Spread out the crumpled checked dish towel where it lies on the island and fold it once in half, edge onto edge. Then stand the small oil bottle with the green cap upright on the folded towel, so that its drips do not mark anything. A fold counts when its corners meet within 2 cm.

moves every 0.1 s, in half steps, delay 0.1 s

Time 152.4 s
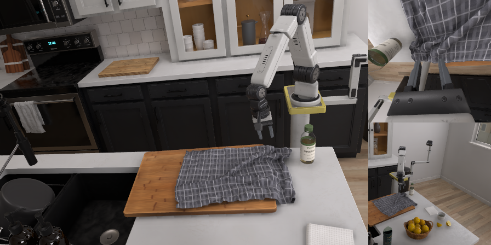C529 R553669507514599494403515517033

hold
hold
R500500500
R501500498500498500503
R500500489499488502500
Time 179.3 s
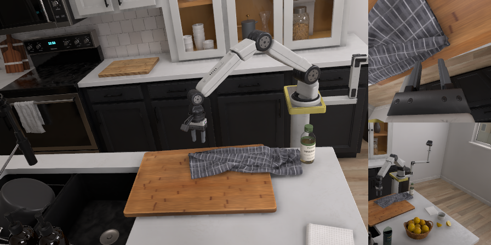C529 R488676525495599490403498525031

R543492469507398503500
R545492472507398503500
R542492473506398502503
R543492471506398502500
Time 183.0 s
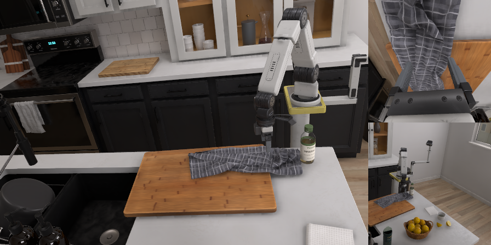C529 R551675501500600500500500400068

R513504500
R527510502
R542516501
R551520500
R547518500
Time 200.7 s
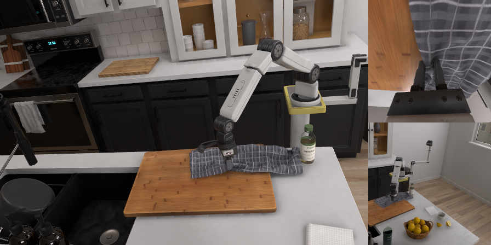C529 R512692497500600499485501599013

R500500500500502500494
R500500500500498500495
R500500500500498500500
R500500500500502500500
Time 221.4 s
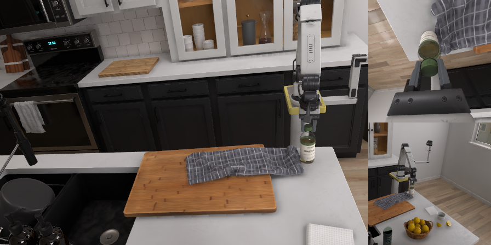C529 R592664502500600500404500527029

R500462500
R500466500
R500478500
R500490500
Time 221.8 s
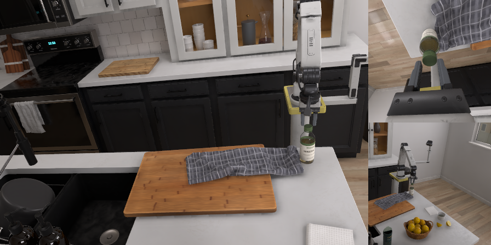C529 R592657502500600500404500527030

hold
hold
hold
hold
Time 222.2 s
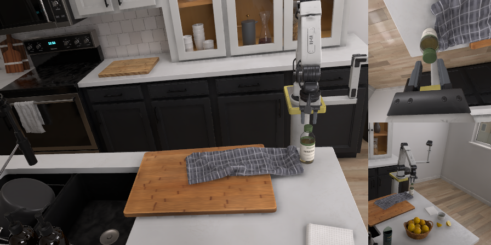C529 R592656502500600500404500527029

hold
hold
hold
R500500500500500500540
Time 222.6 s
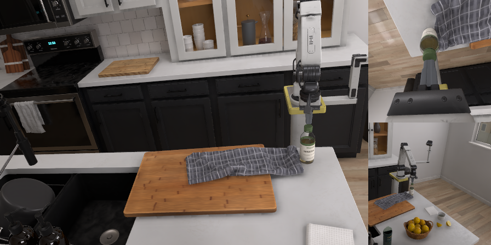C529 R592656502500600500404500527000

R500500500500500500540
R500500500500500500537
hold
hold
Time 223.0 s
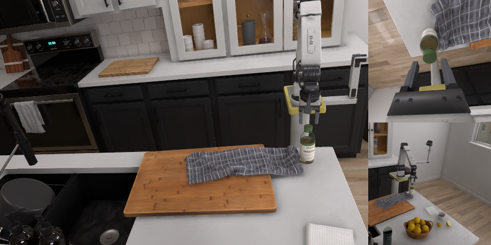C529 R592656502500600500404500527047

hold
R500506500
R500516500
R498528499
R498536499
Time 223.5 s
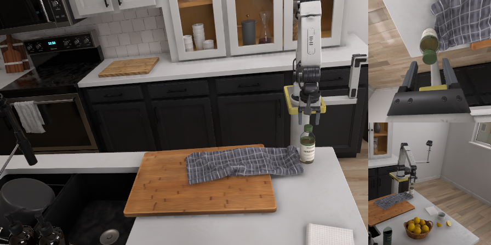C529 R592658502500600500404500527048

R499536497
R498530499
R500520500
hold
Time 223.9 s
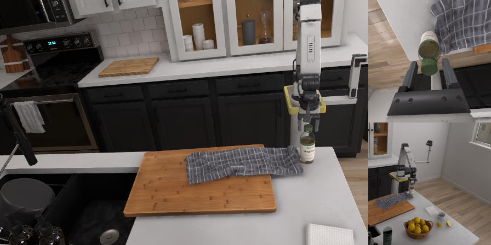C529 R591665502500600500404500527048

hold
R500500500500500500460
R500500500500500500460
R500500500500500500460
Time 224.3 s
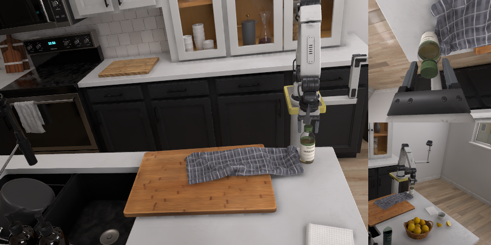C529 R592666502500600500404500527033

R500500500500500500490
R500500500500500500490
R500500500500498500490
hold
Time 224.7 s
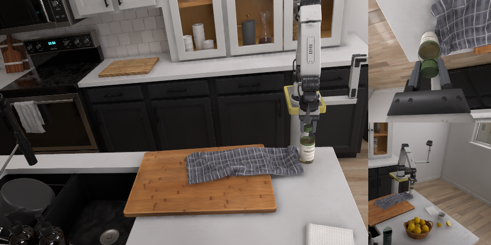C529 R592665502500600500404500527029

R500502500500500500500
hold
hold
hold
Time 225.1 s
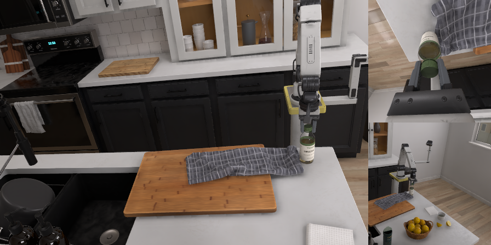C529 R592665502500600500403500526029

R500492500
R500480500
R498464499
R498458499
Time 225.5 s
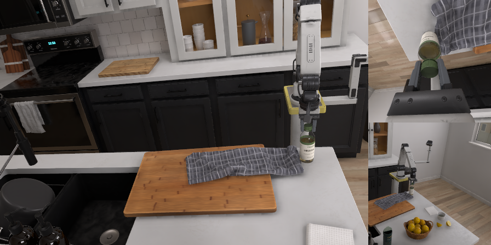C529 R592664502500600500403500526029

R500462500
R500472500
R500484500
hold
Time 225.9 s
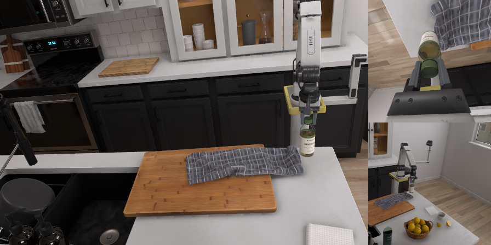C529 R591656502500600500403500526029

hold
hold
R489492500500502500500
R474484501500506500500
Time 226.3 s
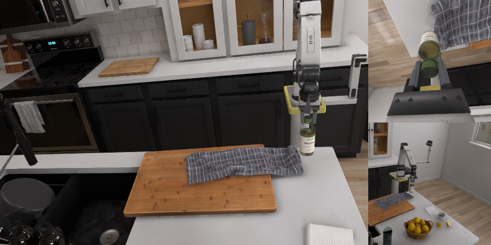C529 R591655502500600500404500526029

R454472504500512500500
R438466505500516500500
R423466507500520500500
R409470509500524500500
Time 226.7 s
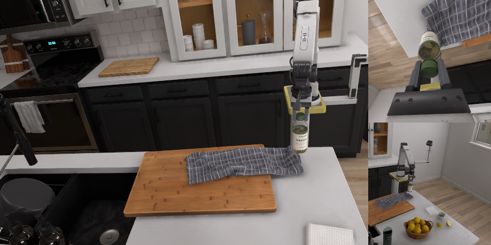C529 R582651503500600500406500534029

R401480508500526500500
R399490507500526500500
R398496509500528500500
R398500509499528502500
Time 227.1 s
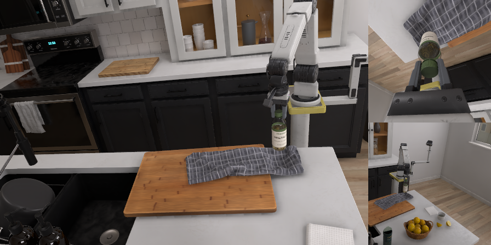C529 R559646505501600500415501553029

R398500509499528502500
R398500509500528500500
R399500507500528500500
R401504508500526500500
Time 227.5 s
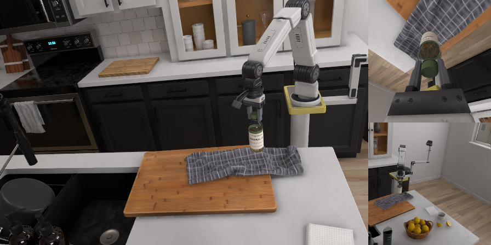C529 R537646507501600500428501569029

R416520507500520500500
R432538505500512500500
R454542502
R473536503
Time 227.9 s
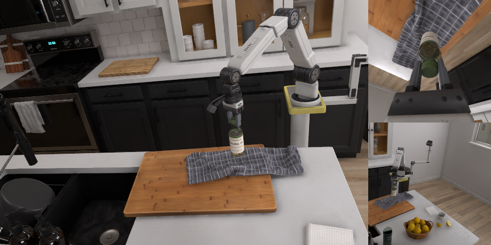C529 R522651508501600500437501578029

R489528502
R496522500
R500520500
R500518500
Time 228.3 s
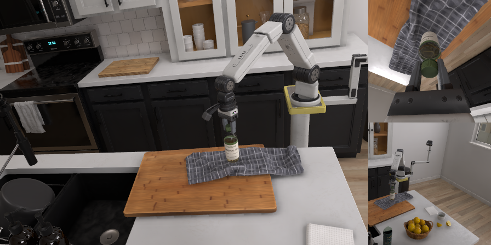C529 R518657508500600499437501578029

R500510500
hold
hold
hold
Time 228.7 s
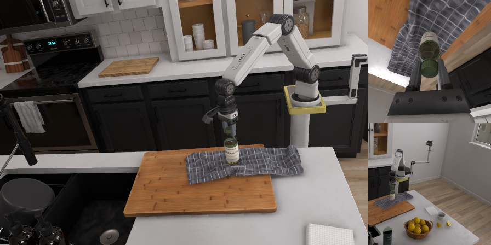C529 R518660508500600500437501578029

R500502500
R500504500500500500529
hold
hold
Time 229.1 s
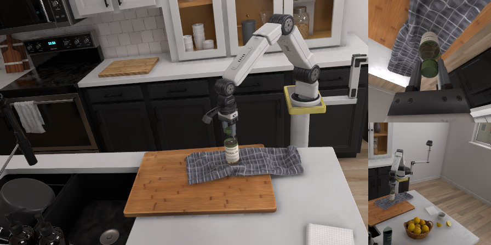C529 R518660508500600500437501578036

hold
hold
R500488500
R500472500
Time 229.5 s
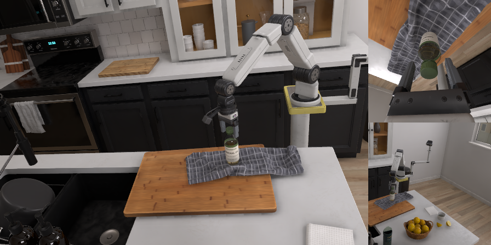C529 R518660508501600500437501578058

R502452501
R506436500500500500506
R516422502
R526416505502500501507
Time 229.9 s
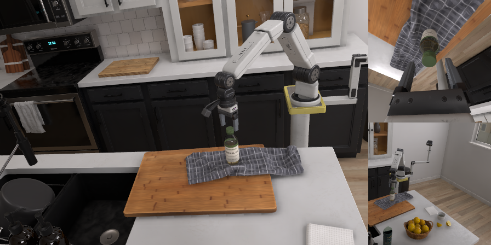C529 R519649508500600499437501578064

R533426508
R533440508500500500500
R527458508
R518474504
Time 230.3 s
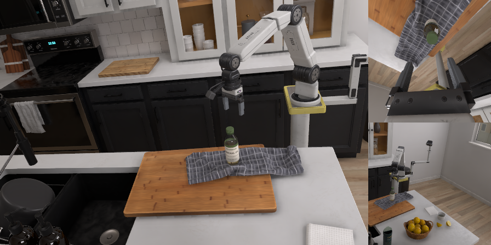C529 R525635510500600500437500578067

R510488502
hold
hold
hold
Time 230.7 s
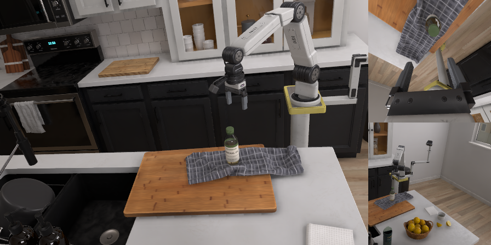C529 R527632510500600500437500578067

hold
hold
hold
hold
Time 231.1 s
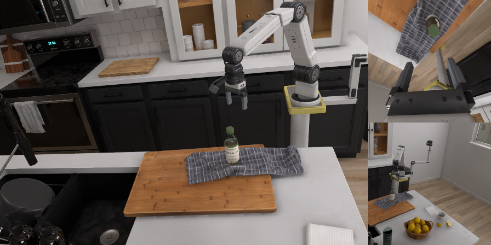C529 R527632510500600500437500578067

hold
hold
hold
hold
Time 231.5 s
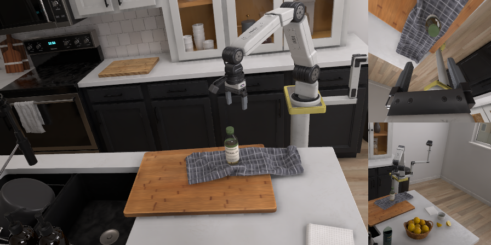C529 R527632510500600500437500578067

done
